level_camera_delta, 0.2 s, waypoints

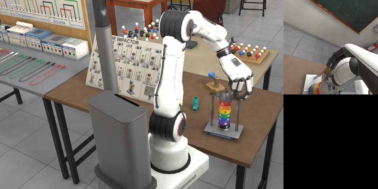R 383 851 1354, 1 100 1, 61 0 -79, 20, tips 20 46 176, 34 89 178, 9 87 177, -14 58 83, -30 58 75. Base. Camera 1083, -4 52 85, 100 7 0

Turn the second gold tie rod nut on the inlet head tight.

R502500500499548502485t502509498i499495498m500499499r499501498l500501497
